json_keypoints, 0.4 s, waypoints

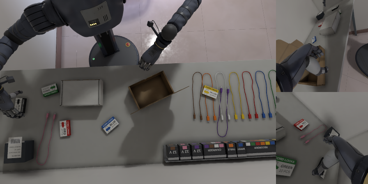R 305 -578 931, 2 2 -100, 97 -25 1, 96, tips 15 -19 119, 21 112 120, 4 113 121, -12 114 118, -28 110 98. L 367 151 942, 3 -10 -99, -34 93 -10, 47, tips 15 -16 124, 21 -77 125, 4 -77 125, -13 -78 122, -27 -80 109. Base. Camera 614 -19 1778, -12 7 -99, 41 91 1
{"right": {"points": [302.9, -580.0, 1051.3, 249.1, -563.4, 930.5, 361.4, -592.5, 932.2], "thumb": [15.4, -18.8, 119.3], "index": [20.8, 112.1, 120.4], "middle": [4.1, 112.7, 121.5], "ring": [-12.3, 113.6, 117.6], "little": [-27.8, 110.0, 97.6]}, "left": {"points": [362.7, 162.3, 1061.1, 355.5, 182.0, 938.3, 378.3, 119.8, 945.1], "thumb": [15.4, -15.8, 124.4], "index": [20.7, -77.3, 125.2], "middle": [3.8, -77.4, 125.3], "ring": [-12.6, -78.4, 121.7], "little": [-27.4, -79.9, 108.9]}, "base": [0.0, 0.0, 0.000]}

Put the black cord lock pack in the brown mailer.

{"right": {"points": [271.2, -662.5, 1028.8, 220.1, -637.0, 908.4, 325.1, -686.1, 909.2], "thumb": [15.3, -19.2, 119.8], "index": [20.8, 112.3, 120.3], "middle": [4.1, 113.6, 122.0], "ring": [-12.5, 114.0, 117.8], "little": [-28.6, 110.5, 97.8]}, "left": {"points": [362.8, 162.4, 1061.1, 355.5, 182.1, 938.3, 378.4, 120.0, 945.0], "thumb": [15.5, -15.6, 124.4], "index": [20.6, -77.4, 125.2], "middle": [3.8, -77.5, 125.2], "ring": [-12.6, -78.5, 121.6], "little": [-27.4, -79.7, 108.9]}, "base": [-0.1, 0.0, 0.000]}
